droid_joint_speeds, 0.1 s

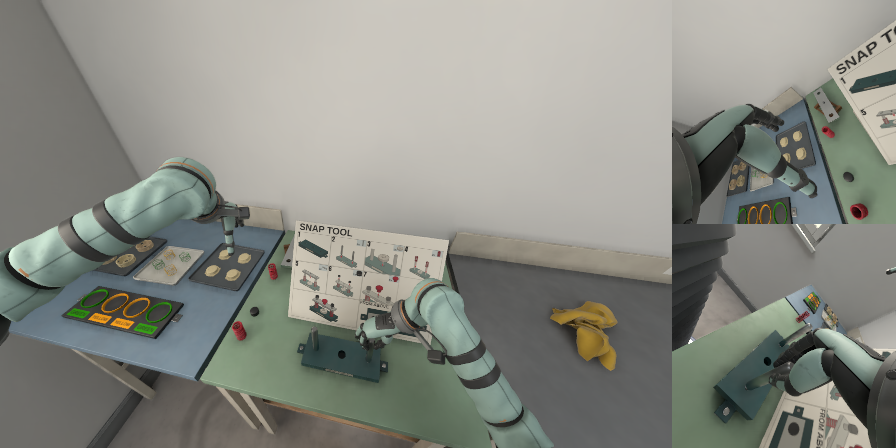R joints 9 20 -10 123 92 -115 -2, 345 -138 908, 1 4 -100, 26 97 4, 9, tips 12 29 104, 17 49 106, 4 51 105. L joints 70 51 -46 105 88 -110 95, 541 153 1114, 0 0 -100, -100 0 0, 81, tips 13 10 103, 18 -89 104, 3 -90 105. Torso joints 312. Base. Camera 113 -13 1455, 78 -13 -61, -15 -99 1

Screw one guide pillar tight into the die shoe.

[0.00, -0.12, 0.08, 0.02, 0.03, -0.17, 0.04, 1.00, 0.000, 0.000, 0.000, 0.000, 0.000, 0.000, 0.000, 0.000, 0.000, 0.02, 0.01, 0.01, 0.00, 0.02, -0.01, 0.00, 0.00, 0.000, 0.000, 0.000, 0.000, 0.000, 0.000, 0.000, 0.000, 0.000, -0.007, 0.000, 0.000, 0.00]
